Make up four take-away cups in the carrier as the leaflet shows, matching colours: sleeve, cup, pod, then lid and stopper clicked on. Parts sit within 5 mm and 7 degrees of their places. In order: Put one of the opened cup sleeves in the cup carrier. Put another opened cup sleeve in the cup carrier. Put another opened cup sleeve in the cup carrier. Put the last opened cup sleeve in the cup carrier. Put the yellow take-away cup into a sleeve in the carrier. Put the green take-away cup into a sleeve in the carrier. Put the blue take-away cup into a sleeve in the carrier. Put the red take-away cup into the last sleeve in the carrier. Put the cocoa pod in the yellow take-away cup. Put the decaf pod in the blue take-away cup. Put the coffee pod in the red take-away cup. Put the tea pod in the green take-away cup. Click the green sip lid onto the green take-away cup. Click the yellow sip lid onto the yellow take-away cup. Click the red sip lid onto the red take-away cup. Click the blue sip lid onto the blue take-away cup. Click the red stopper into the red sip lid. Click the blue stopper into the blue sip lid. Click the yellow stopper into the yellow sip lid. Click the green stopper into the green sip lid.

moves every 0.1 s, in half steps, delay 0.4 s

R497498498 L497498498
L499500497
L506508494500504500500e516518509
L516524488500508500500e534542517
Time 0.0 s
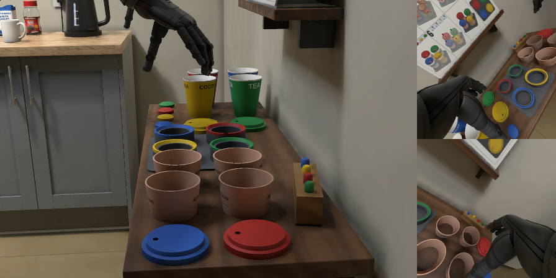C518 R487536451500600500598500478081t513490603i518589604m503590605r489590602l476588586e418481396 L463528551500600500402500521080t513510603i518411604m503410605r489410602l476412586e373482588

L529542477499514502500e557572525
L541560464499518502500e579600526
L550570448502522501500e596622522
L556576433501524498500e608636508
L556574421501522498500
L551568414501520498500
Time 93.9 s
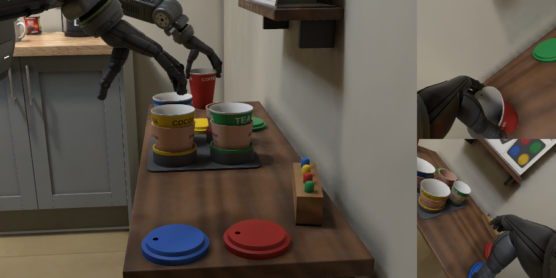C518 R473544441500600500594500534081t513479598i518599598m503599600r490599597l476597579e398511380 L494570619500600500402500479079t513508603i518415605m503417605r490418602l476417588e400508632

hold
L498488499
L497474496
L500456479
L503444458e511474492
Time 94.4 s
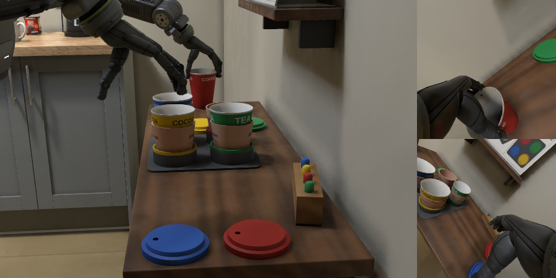C518 R473544441500600500594500534081t513479598i518599598m503599600r490599597l476597579e398511380 L494570619500600500402500479079t513507604i518413605m503418605r490419602l476411584e400508632

L508440424
L513444399
L517448381t498496501r500503500l500499500
L518454370
L518456366e567462455
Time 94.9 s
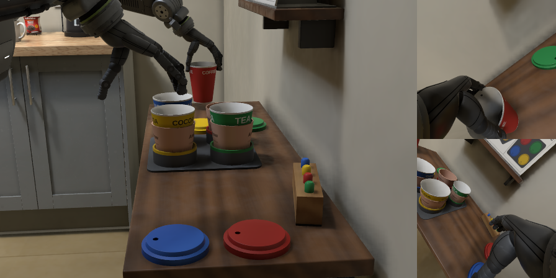C518 R473544441500600500594500534081t513479598i518599598m503599600r490599597l476597579e398511380 L495563615500600500402500479079t513507604i518413605m503418605r490419602l476411584e400506632

L518460366t499488503i500509501m501509500r500503500l500502501e572458446
L518460366e574458438
L519462364i500506501m501508500e572462433
L519464364t500487503i500501500r500503500l500499499e572466426
L521466365e571470418
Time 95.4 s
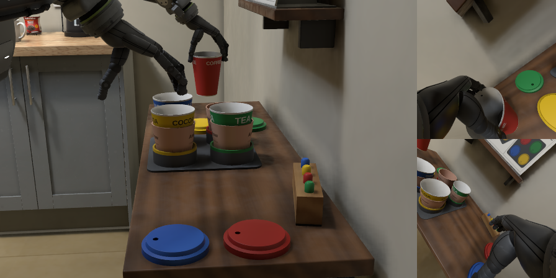C518 R473545441500600500594500534081t513479598i518599598m503599600r490599597l476597579e398511380 L499553589500600501402500479080t512509603i518414605m503419605r490420602l476410584e411499626

L521468365e569472410
L521474365e565476406
L521484369e559482403
L519496377t499489503i499502501r500504501l500499500
L515504400
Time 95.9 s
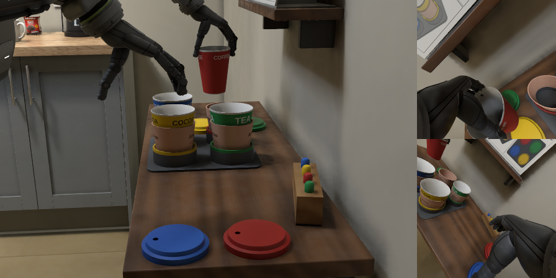C518 R473545441500600500594500534081t513479598i518599598m503599600r490599597l476597579e398511380 L503545560500600501402500479077t513509604i518418605m504419605r489420602l476411584e426491611

L510508430
L505506462m500508500r500502500l500502501
hold
hold
Lr500503500l500499499
